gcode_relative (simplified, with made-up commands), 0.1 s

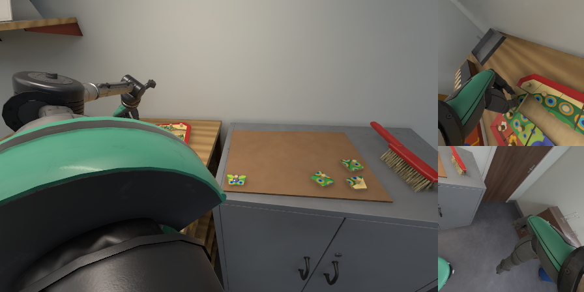R 320 -300 1205, 0 0 -100, 100 0 0, 96, tips 15 -12 123, 21 106 124, 4 106 125, -13 107 122, -28 104 102. L 85 876 961, 0 0 -100, 55 -83 0, 1, tips 15 -34 125, 16 -56 126, 6 -44 67, -10 -41 59, -21 -40 54. Base. Head 60 35. Camera 79 77 1358, 36 71 -60, 86 -50 -7

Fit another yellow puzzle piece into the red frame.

T2 G91 G1 X0.9 Y-0.2 Z-2.3 A0.7 B0.2 C1.0 S0.0
